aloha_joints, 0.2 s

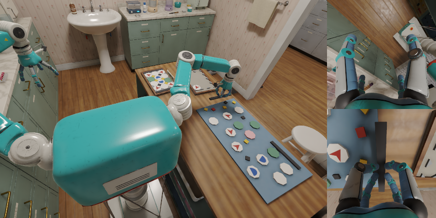R joints 94 46 110 92 82 85 110, 210 -707 80, -1 1 -100, 66 -75 -1, 21, tips 0 -17 122, 18 0 122, 0 18 123, -18 0 123. L joints 119 66 -93 83 -61 97 -49, 499 282 273, 0 0 -100, 0 -100 0, 126, tips 0 73 123, 73 0 123, 0 -73 123, -73 0 123. Torso joints 340. Base. Camera -327 10 768, 60 -32 -74, -41 -91 6
[2.077, 1.152, -1.615, 1.451, -1.073, 1.698, -0.863, 1.00, 0.000, 0.073, 0.123, 0.073, 0.000, 0.123, 0.000, -0.073, 0.123, -0.073, 0.000, 0.123, 1.640, 0.806, 1.923, 1.608, 1.426, 1.483, 1.925, 0.17, 0.000, -0.017, 0.122, 0.018, 0.000, 0.122, 0.000, 0.018, 0.123, -0.018, 0.000, 0.123, 0.340, 0.000, 0.000, 0.000]

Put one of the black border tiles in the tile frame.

[2.077, 1.152, -1.615, 1.450, -1.073, 1.698, -0.864, 1.00, 0.000, 0.073, 0.123, 0.073, 0.000, 0.123, 0.000, -0.073, 0.123, -0.073, 0.000, 0.123, 1.642, 0.742, 1.933, 1.517, 1.433, 1.493, 2.086, 0.06, 0.000, -0.007, 0.117, 0.001, 0.000, 0.113, 0.000, 0.000, 0.113, 0.000, 0.000, 0.113, 0.340, 0.000, 0.000, 0.000]
